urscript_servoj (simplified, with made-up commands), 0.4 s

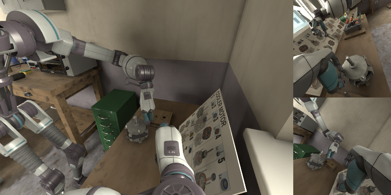R joints 76 30 -42 71 119 -80 -76, 770 -64 169, -9 56 -82, -14 81 57, 19, tips 24 31 133, 25 86 135, 8 54 93. L joints 71 54 -57 112 73 -59 -15, 642 147 78, 1 1 -100, -45 89 1, 0, tips 24 -46 133, 27 -70 135, 9 -55 81. Torso joints 458. Base. Camera 811 -359 535, -27 82 -51, 96 28 -4
right: servoj([1.3335, 0.5214, -0.7400, 1.2472, 2.0801, -1.3960, -1.3293])
right: rq_move(214)
right: set_thumb([0.024, 0.031, 0.133])
right: set_index([0.025, 0.086, 0.135])
right: set_middle([0.008, 0.054, 0.093])
left: servoj([1.2440, 0.9338, -1.0022, 1.9625, 1.2827, -1.0256, -0.2542])
left: rq_move(255)
left: set_thumb([0.024, -0.046, 0.133])
left: set_index([0.027, -0.070, 0.135])
left: set_middle([0.009, -0.055, 0.081])
set_torso([0.458])
set_base([0.000, 0.000, 0.0000])

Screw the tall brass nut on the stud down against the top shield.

right: servoj([1.3350, 0.5197, -0.7403, 1.2435, 2.0803, -1.3972, -1.3301])
right: set_thumb([0.024, 0.030, 0.133])
right: set_middle([0.008, 0.055, 0.093])
left: servoj([1.3470, 0.8050, -1.0347, 1.7160, 1.7029, -1.3435, -1.1098])
left: set_thumb([0.025, -0.053, 0.130])
left: set_index([0.028, -0.064, 0.132])
left: set_middle([0.009, -0.056, 0.080])
set_base([0.000, 0.000, 0.0005])
